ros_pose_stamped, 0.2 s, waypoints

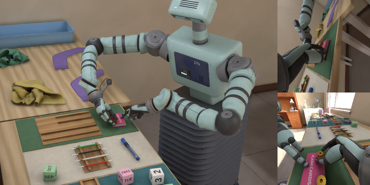R 506 -111 28, -41 56 -72, 81 59 -1, 15, tips 15 20 105, 13 59 106, 5 36 62. L 451 -61 11, 33 -18 -93, -29 92 -28, 0, tips 28 -65 79, 24 -92 102, 5 -34 53. Base. Camera 1491 948 868, -66 -61 -44, -70 72 4
right_pose: {position: {x: 0.5064, y: -0.1105, z: 0.0279}, orientation: {x: -0.423, y: -0.824, z: -0.167, w: 0.337}}
right_gripper: {position: 0.0152}
right_thumb: {thumb_x: 0.0150, thumb_y: 0.0195, thumb_z: 0.1049}
right_index: {index_x: 0.0132, index_y: 0.0585, index_z: 0.1057}
right_middle: {middle_x: 0.0051, middle_y: 0.0361, middle_z: 0.0622}
left_pose: {position: {x: 0.4506, y: -0.0610, z: 0.0115}, orientation: {x: -0.166, y: 0.968, z: -0.118, w: 0.148}}
left_gripper: {position: 0.0000}
left_thumb: {thumb_x: 0.0276, thumb_y: -0.0653, thumb_z: 0.0795}
left_index: {index_x: 0.0241, index_y: -0.0924, index_z: 0.1018}
left_middle: {middle_x: 0.0046, middle_y: -0.0342, middle_z: 0.0535}
base: {forward: 0.0000, left: 0.0000, turn_left: 0.000}

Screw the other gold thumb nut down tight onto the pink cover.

right_pose: {position: {x: 0.5086, y: -0.1103, z: 0.0253}, orientation: {x: -0.333, y: -0.864, z: -0.136, w: 0.353}}
right_gripper: {position: 0.0160}
right_thumb: {thumb_x: 0.0077, thumb_y: 0.0191, thumb_z: 0.1048}
right_index: {index_x: 0.0131, index_y: 0.0591, index_z: 0.1050}
right_middle: {middle_x: 0.0050, middle_y: 0.0362, middle_z: 0.0624}
left_pose: {position: {x: 0.4527, y: -0.0586, z: -0.0047}, orientation: {x: -0.164, y: 0.972, z: -0.083, w: 0.146}}
left_thumb: {thumb_x: 0.0277, thumb_y: -0.0652, thumb_z: 0.0801}
left_index: {index_x: 0.0233, index_y: -0.0581, index_z: 0.1047}
left_middle: {middle_x: 0.0046, middle_y: -0.0342, middle_z: 0.0534}
base: {forward: 0.0000, left: 0.0001, turn_left: 0.000}
